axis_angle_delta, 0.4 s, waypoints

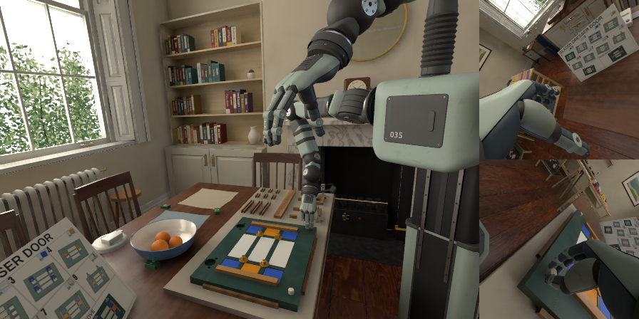R 197 -298 61, 4 0 -100, 76 64 3, 7, tips 13 30 104, 20 50 105, 6 49 105, -8 35 47. L 554 71 484, 0 0 -100, -100 0 0, 81, tips 13 10 103, 18 -89 104, 3 -89 105, -11 -90 102. Base. Camera 802 386 539, -42 -88 -23, -90 44 -6

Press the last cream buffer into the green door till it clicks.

right position: -0.2 0.0 0.9; rotation: -0.46 0.83 0.33 0.2; gripper: 0.0; thumb: 0.1 1.2 -0.4; index: -0.1 -0.6 -0.2; middle: 0.0 -0.7 -0.3; ring: 0.0 -0.1 0.1
left position: 0.0 0.0 0.0; rotation: 0.28 0.96 -0.02 0.1
base: 0.0 0.0 0.0
